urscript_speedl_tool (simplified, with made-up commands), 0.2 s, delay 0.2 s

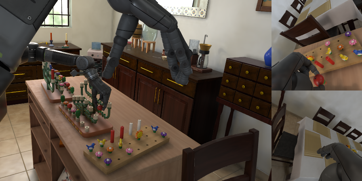R 22 103 378, 0 100 0, 98 0 17, 96, tips 15 -12 123, 21 106 124, 4 106 125, -13 107 122, -28 104 102. L -131 468 1040, 1 100 0, -88 0 47, 12, tips 15 -28 124, 15 -65 125, 6 -45 63, -10 -42 56, -22 -41 51. Base. Camera 637, 3 34 94, 100 -8 0

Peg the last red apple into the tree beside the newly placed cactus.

right: speedl(in_tool([0.000, 0.000, 0.000, 0.00, 0.00, 0.00]), a=5)
right: rq_move(0)
right: set_thumb([0.000, 0.000, 0.000])
right: set_index([0.000, 0.000, 0.000])
right: set_middle([0.000, 0.000, 0.000])
right: set_ring([0.000, 0.000, 0.000])
right: set_little([0.000, 0.000, 0.000])
left: speedl(in_tool([0.001, 0.175, 0.107, 0.04, 0.03, 0.08]), a=5)
left: rq_move(255)
left: set_thumb([0.000, 0.000, 0.000])
left: set_index([0.000, 0.000, 0.000])
left: set_middle([0.000, 0.000, 0.000])
left: set_ring([0.000, 0.000, 0.000])
left: set_little([0.000, 0.000, 0.000])
set_base([0.000, 0.000, 0.00])
